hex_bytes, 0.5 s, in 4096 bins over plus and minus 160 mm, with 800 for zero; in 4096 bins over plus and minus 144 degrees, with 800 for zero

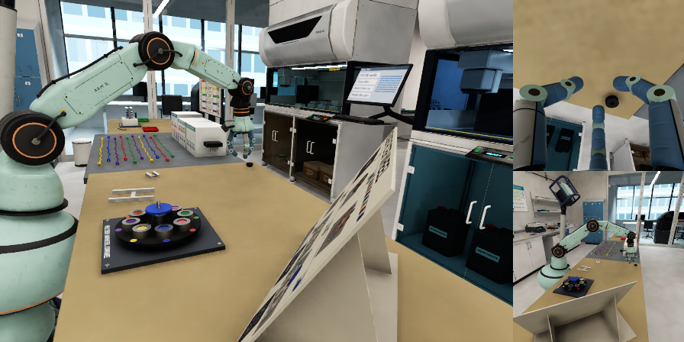R -44 255 1160, 6 100 6, -31 -4 95, 44, tips 0 -31 146, 26 15 146, -25 15 146. Base. Camera 328, 1 27 96, 100 -4 0

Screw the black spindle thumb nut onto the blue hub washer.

654A9688D7FF7FC80BB08800800800800800800800800800800800800
